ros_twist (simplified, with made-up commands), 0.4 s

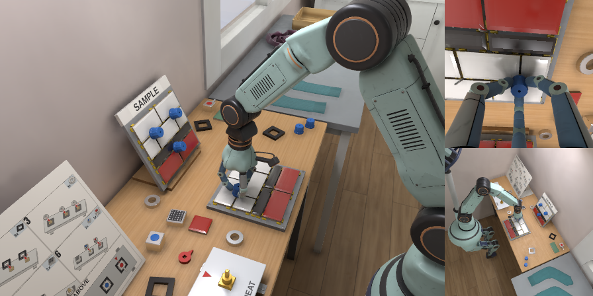R 417 -129 44, 0 1 -100, 44 90 1, 26, tips 0 -20 147, 19 11 147, -18 11 147. Base. Camera 174 550 732, 31 -73 -61, -92 -39 -1

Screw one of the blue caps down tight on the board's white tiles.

twist: {linear: {x: 0.000, y: -0.001, z: 0.000}, angular: {x: -0.02, y: 0.02, z: -1.63}}
gripper: {position: 0.009}
thumb: {thumb_x: 0.000, thumb_y: 0.035, thumb_z: -0.016}
index: {index_x: -0.042, index_y: -0.025, index_z: -0.026}
middle: {middle_x: 0.041, middle_y: -0.028, middle_z: -0.026}
cmd_vel: {linear: {x: 0.000, y: 0.000}, angular: {z: 0.000}}
